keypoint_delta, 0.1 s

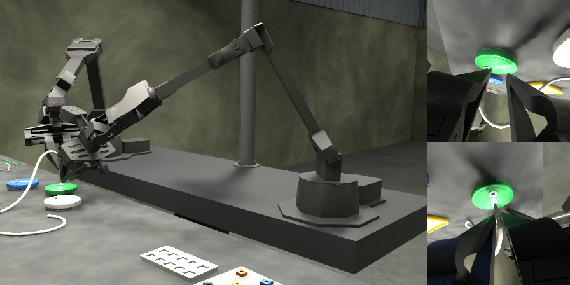R -371 213 1061, 30 71 -63, 91 -2 41, 8. L -343 233 1023, -64 70 30, -44 -1 -90, 22. Camera 278, 0 14 99, 100 -1 0

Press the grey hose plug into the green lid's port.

R500500500506501503491501496 L494502503499499499499499499
